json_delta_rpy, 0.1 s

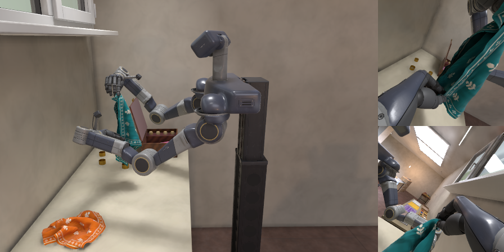R 500 -155 1287, -3 72 -70, -3 70 72, 0, tips 14 43 124, 22 50 126, 6 44 123, -13 47 122, -28 49 109. L 487 -133 1073, -81 -41 -41, -48 88 7, 0, tips 14 -41 125, 21 -52 126, 4 -48 125, -12 -47 122, -28 -49 109. Base. Camera 183 1204 1542, -2 -96 -29, -100 2 0

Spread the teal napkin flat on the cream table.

{"left": {"position": {"x": 1.2, "y": 3.6, "z": 1.0}, "rotation": {"roll": 0.2, "pitch": -0.7, "yaw": 1.3}}}
